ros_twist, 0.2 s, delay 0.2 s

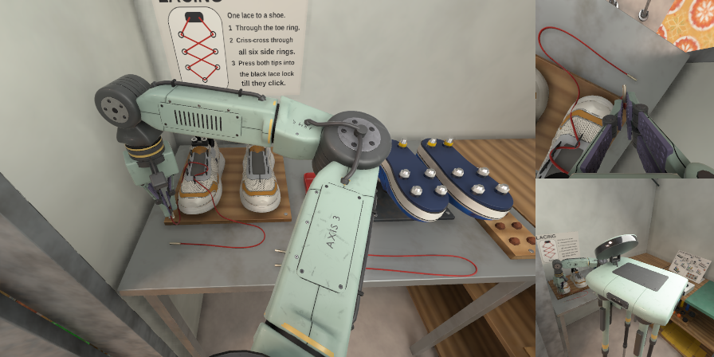R 662 85 108, -1 1 -100, -23 97 1, 5. Base. Head -17 41. Camera 237 -25 516, 72 -22 -66, -29 -96 0

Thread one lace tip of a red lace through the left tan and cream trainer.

twist: {linear: {x: 0.200, y: -0.069, z: 0.097}, angular: {x: 0.05, y: -0.52, z: 1.55}}
gripper: {position: 0.000}
cmd_vel: {linear: {x: 0.000, y: 0.000}, angular: {z: 0.00}}
head: {pan: 0.00, tilt: 0.00}
